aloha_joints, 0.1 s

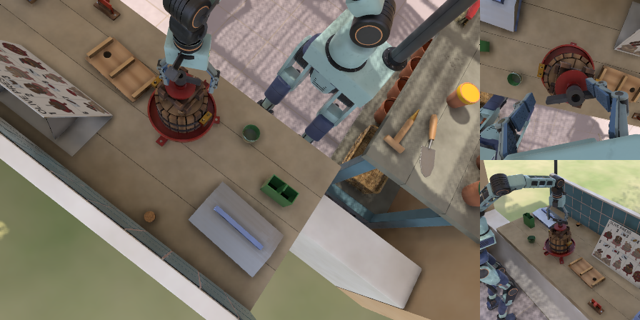R joints 68 45 64 86 139 -75 -35, 506 -253 285, 1 1 -100, 58 -82 0, 112. Torso joints 393. Base. Camera 793 37 1019, -29 -6 -96, -66 73 16
[1.185, 0.792, 1.121, 1.496, 2.426, -1.305, -0.609, 0.81, 0.393, 0.000, 0.000, 0.000]

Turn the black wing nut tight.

[1.311, 0.741, 1.153, 1.606, 2.443, -1.257, -0.639, 0.81, 0.393, 0.000, 0.000, 0.000]
